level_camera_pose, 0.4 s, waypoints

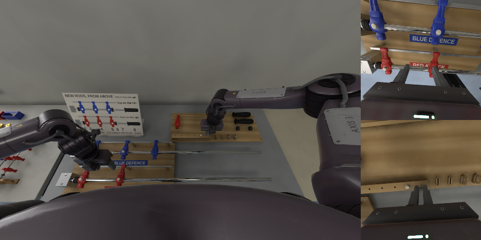R 166 656 344, 0 100 0, 100 0 0, 10. L -330 569 131, 0 99 -14, 100 0 0, 60. Base. Head 0 56. Camera 712, 0 83 56, 100 0 0
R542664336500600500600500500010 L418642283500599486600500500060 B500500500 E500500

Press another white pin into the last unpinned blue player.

R539646335500600500600500500000
